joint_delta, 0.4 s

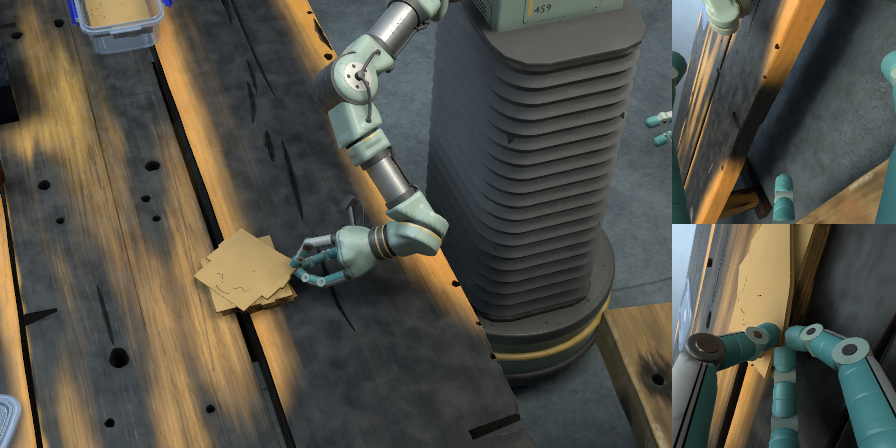R joints 84 54 -125 81 104 -130 17, 397 -623 37, -35 -82 -45, 18 42 -89, 2, tips 0 -12 146, 6 5 146, -6 4 146. L joints 106 36 -121 95 -20 48 135, 496 19 215, -13 -86 -49, -82 37 -44, 142, tips 0 82 147, 71 -41 147, -71 -41 147. Torso joints 290. Camera 1746 -970 1482, -69 21 -69, 30 95 -1

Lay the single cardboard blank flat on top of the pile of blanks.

R502499500501503499500498t500508496i490493494m510494494
